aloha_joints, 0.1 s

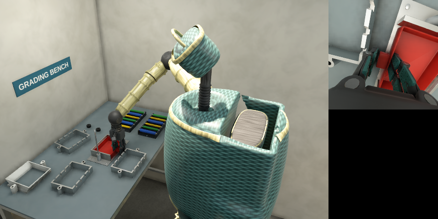R joints 106 45 47 115 87 57 -26, 645 -220 29, 0 0 -100, 100 4 0, 38. Torso joints 699. Base. Camera -201 869 1084, 38 -78 -50, -90 -43 -1
[1.856, 0.784, 0.813, 2.003, 1.525, 0.986, -0.459, 0.34, 0.699, 0.000, 0.000, 0.000]

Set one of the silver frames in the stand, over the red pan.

[1.889, 0.791, 0.820, 2.024, 1.549, 1.008, -0.461, 0.34, 0.699, 0.000, 0.000, 0.000]
